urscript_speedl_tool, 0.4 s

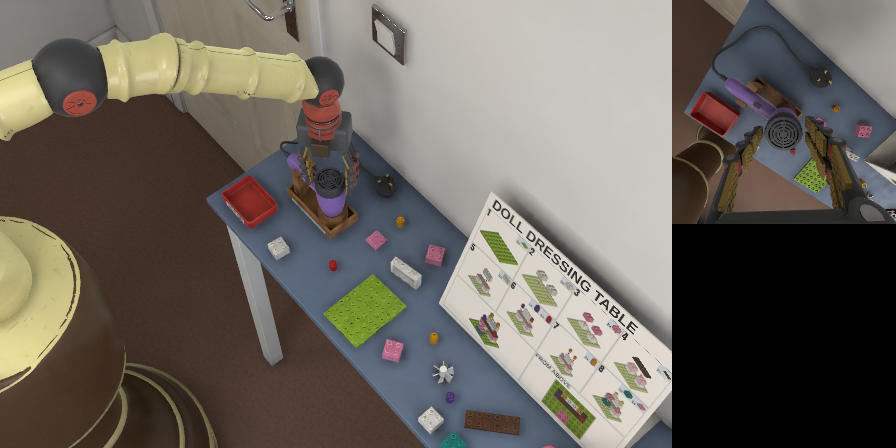R -86 1448 1013, 0 100 0, 98 0 -18, 68. Base. Camera 2392, -4 85 53, 100 5 0

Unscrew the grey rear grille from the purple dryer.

speedl(in_tool([0.000, -0.002, -0.001, 0.00, 0.00, 0.01]), a=5)
rq_move(203)
set_base([0.000, 0.000, 0.000])
